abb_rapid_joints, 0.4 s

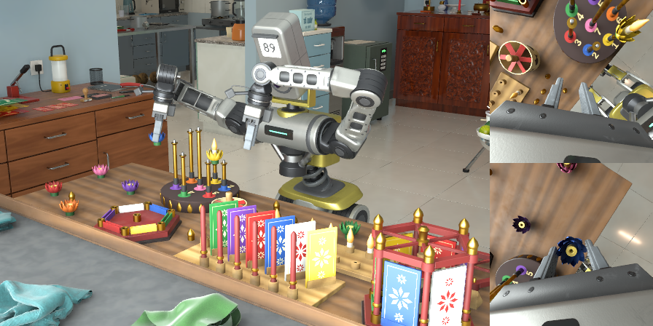R joints 143 74 -111 121 -74 109 -89, 334 -338 150, 14 -15 -98, -70 -71 0, 52. L joints 144 37 -105 112 -46 80 9, 334 79 198, 10 -19 -98, -88 -47 0, 32. Torso joints 223. Base. Camera 1665 1307 680, -70 -66 -29, -68 73 -1
T_ROB_R: MoveAbsJ [143.4,73.6,-110.9,121.4,-73.6,109.2,-89.4], vmax, fine, tool0;
T_ROB_R: g_MoveTo 52.1;
T_ROB_L: MoveAbsJ [143.5,36.6,-105.3,111.9,-46.3,80.4,8.5], vmax, fine, tool0;
T_ROB_L: g_MoveTo 31.9;
Set_torso [223.4];
Set_base [0.0,0.0,0.0];

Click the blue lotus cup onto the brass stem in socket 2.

T_ROB_R: MoveAbsJ [145.8,57.7,-105.1,120.5,-58.7,108.0,-66.7], vmax, fine, tool0;
T_ROB_R: g_MoveTo 42.1;
T_ROB_L: MoveAbsJ [142.5,53.6,-109.2,114.3,-52.3,88.0,-3.1], vmax, fine, tool0;
Set_base [0.0,0.1,0.0];
